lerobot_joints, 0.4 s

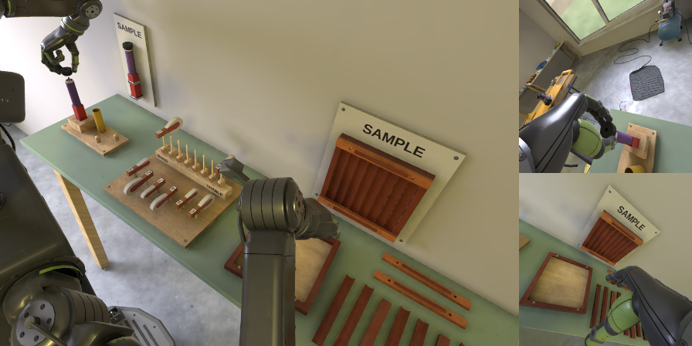R joints 114 76 -73 117 -91 95 -140, 403 -335 258, 0 0 -100, 100 0 0, 96, tips 15 -12 123, 21 106 124, 4 106 125, -13 107 122, -28 104 102. L joints -16 138 -3 83 117 -107 141, 328 547 219, -1 -1 -100, 86 -52 0, 24, tips 15 -26 124, 24 -64 125, 6 -66 125, -10 -43 56, -22 -42 51. Torso joints 308. Base. Camera 83 -521 772, 53 49 -70, 74 -67 9
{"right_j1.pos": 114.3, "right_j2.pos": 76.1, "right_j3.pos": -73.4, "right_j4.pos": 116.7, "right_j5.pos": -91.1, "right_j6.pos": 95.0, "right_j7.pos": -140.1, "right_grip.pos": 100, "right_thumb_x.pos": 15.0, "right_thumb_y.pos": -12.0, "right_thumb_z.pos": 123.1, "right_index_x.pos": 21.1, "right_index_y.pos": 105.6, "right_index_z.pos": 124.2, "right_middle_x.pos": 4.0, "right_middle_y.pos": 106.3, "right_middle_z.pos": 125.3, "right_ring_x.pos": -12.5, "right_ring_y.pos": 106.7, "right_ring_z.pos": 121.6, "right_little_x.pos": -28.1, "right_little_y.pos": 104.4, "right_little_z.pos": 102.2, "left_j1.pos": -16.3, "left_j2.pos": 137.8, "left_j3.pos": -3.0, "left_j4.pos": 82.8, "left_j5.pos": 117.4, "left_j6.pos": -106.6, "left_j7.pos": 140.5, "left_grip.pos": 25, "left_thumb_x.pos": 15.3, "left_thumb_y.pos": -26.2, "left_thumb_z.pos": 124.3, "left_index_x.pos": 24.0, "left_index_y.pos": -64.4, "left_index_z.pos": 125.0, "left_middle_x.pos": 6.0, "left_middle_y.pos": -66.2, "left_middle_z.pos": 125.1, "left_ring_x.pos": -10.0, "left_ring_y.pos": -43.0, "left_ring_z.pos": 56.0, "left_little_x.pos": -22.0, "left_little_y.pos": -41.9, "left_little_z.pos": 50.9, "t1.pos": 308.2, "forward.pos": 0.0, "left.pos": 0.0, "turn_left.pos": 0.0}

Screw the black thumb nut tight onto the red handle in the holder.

{"right_j1.pos": 114.3, "right_j2.pos": 76.1, "right_j3.pos": -73.4, "right_j4.pos": 116.7, "right_j5.pos": -91.1, "right_j6.pos": 95.0, "right_j7.pos": -140.1, "right_grip.pos": 100, "right_thumb_x.pos": 14.9, "right_thumb_y.pos": -12.0, "right_thumb_z.pos": 123.1, "right_index_x.pos": 21.1, "right_index_y.pos": 105.6, "right_index_z.pos": 124.3, "right_middle_x.pos": 3.9, "right_middle_y.pos": 106.3, "right_middle_z.pos": 125.3, "right_ring_x.pos": -12.6, "right_ring_y.pos": 106.7, "right_ring_z.pos": 121.6, "right_little_x.pos": -28.2, "right_little_y.pos": 104.3, "right_little_z.pos": 102.2, "left_j1.pos": -15.9, "left_j2.pos": 137.7, "left_j3.pos": -3.0, "left_j4.pos": 84.2, "left_j5.pos": 117.7, "left_j6.pos": -106.5, "left_j7.pos": 141.5, "left_grip.pos": 9, "left_thumb_x.pos": 15.3, "left_thumb_y.pos": -38.2, "left_thumb_z.pos": 121.3, "left_index_x.pos": 22.0, "left_index_y.pos": -57.4, "left_index_z.pos": 123.0, "left_middle_x.pos": 6.9, "left_middle_y.pos": -60.2, "left_middle_z.pos": 123.1, "left_ring_x.pos": -9.9, "left_ring_y.pos": -42.6, "left_ring_z.pos": 56.0, "left_little_x.pos": -21.4, "left_little_y.pos": -41.4, "left_little_z.pos": 50.6, "t1.pos": 308.2, "forward.pos": 0.0, "left.pos": 0.1, "turn_left.pos": 0.0}
